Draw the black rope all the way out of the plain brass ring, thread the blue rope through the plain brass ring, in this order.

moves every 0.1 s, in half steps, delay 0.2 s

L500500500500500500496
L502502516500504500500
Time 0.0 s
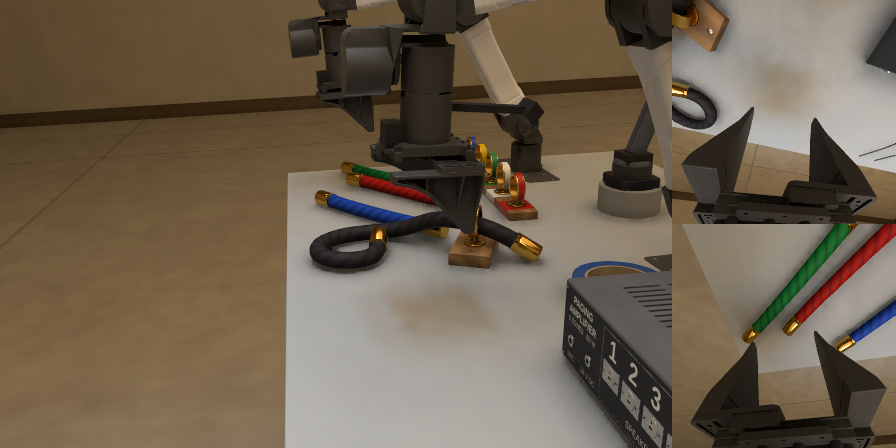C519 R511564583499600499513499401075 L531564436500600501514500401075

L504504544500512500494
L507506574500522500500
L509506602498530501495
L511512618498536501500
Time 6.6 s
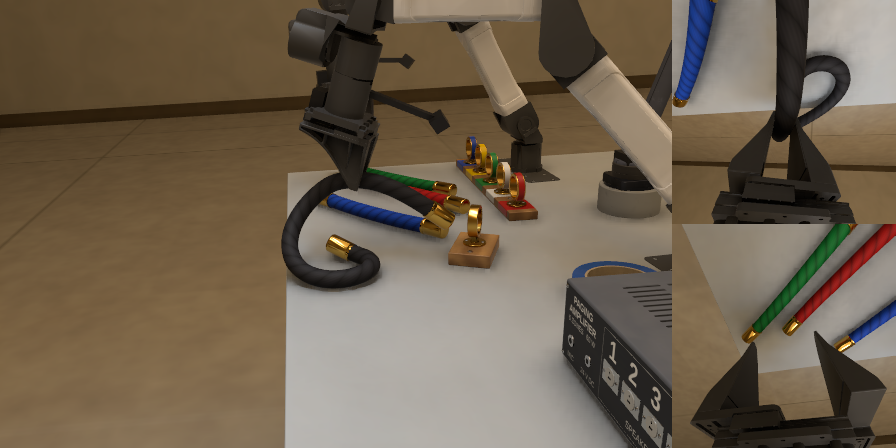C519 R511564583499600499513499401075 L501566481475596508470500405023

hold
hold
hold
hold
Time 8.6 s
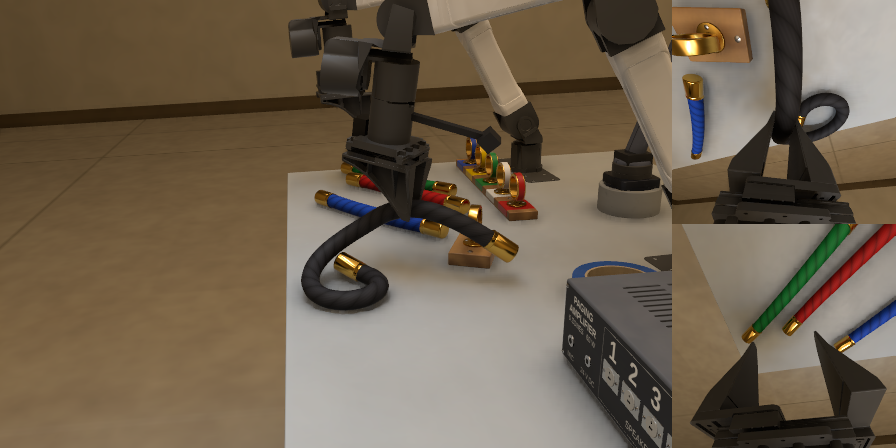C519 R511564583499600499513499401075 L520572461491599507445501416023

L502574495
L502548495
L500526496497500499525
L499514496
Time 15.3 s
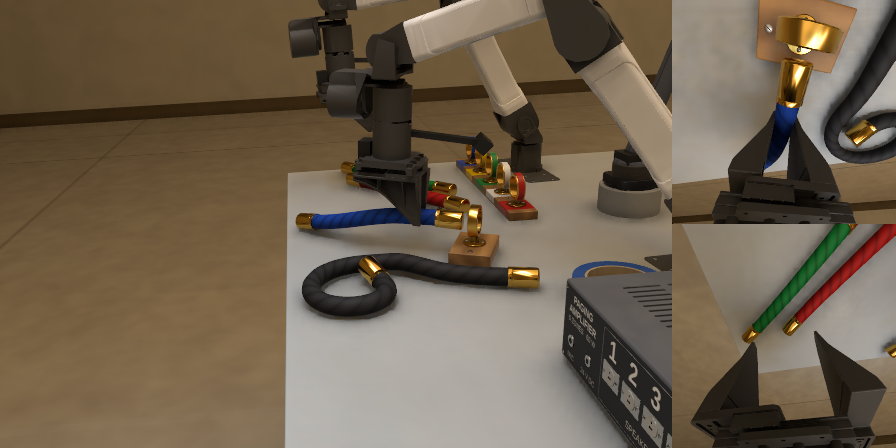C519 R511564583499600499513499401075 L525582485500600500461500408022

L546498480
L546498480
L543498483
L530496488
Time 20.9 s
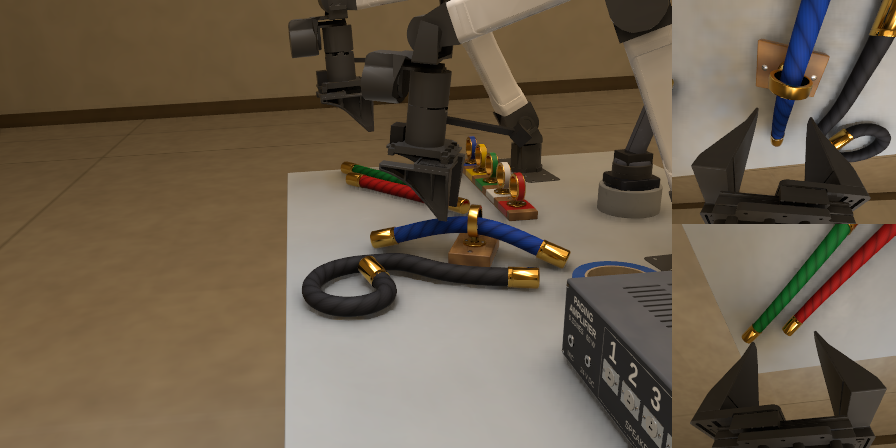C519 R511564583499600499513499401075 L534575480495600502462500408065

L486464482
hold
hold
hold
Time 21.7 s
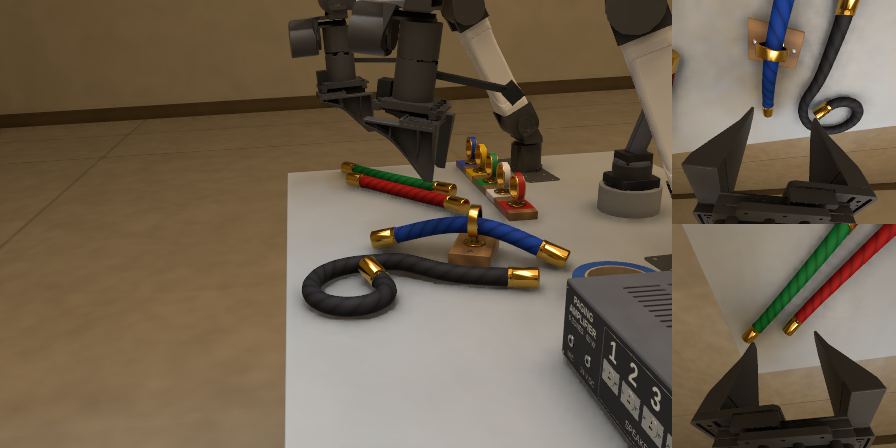C519 R511564583499600499513499401075 L529561475492600503462500407075

hold
hold
hold
hold
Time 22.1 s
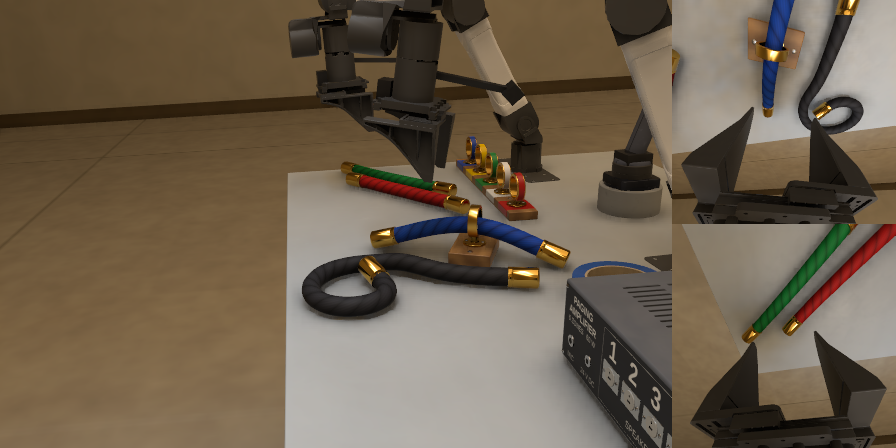C519 R511564583499600499513499401075 L529561475492600503462500407075

done
